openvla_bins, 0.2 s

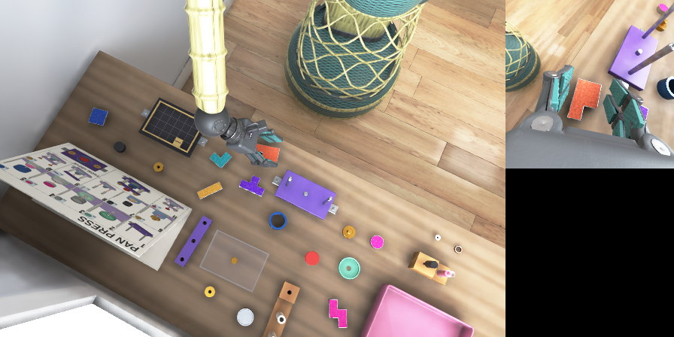R 50 -50 1131, 65 30 70, -22 95 -22, 63. Camera 1933, 0 -22 -98

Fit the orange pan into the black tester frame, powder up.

128 128 130 128 128 128 144
